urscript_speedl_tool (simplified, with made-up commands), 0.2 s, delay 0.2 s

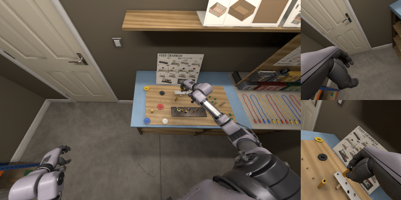R 277 708 483, -9 98 18, -38 -20 90, 7, tips 15 37 124, 22 60 125, 5 58 126, -11 53 122, -30 54 109. L -477 665 -10, 0 100 0, 49 0 -87, 44, tips 15 -18 124, 23 -76 126, 5 -76 125, -13 -76 122, -34 -77 109. Base. Head -29 62. Camera 871, 0 88 47, 100 0 0

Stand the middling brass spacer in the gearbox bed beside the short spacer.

right: speedl(in_tool([0.000, 0.000, 0.000, 0.00, 0.00, 0.00]), a=5)
right: rq_move(255)
right: set_thumb([0.000, 0.000, 0.000])
right: set_index([0.000, 0.000, 0.000])
right: set_middle([0.000, 0.000, 0.000])
right: set_ring([0.000, 0.000, 0.000])
right: set_little([0.000, 0.000, 0.000])
left: speedl(in_tool([0.000, 0.000, 0.000, 0.00, 0.00, 0.00]), a=5)
left: rq_move(138)
left: set_thumb([0.000, 0.000, 0.000])
left: set_index([0.000, 0.000, 0.000])
left: set_middle([0.000, 0.000, 0.000])
left: set_ring([0.000, 0.000, 0.000])
left: set_little([0.000, 0.000, 0.000])
set_base([-0.027, 0.188, -0.41])
set_head([0.00, 0.00])
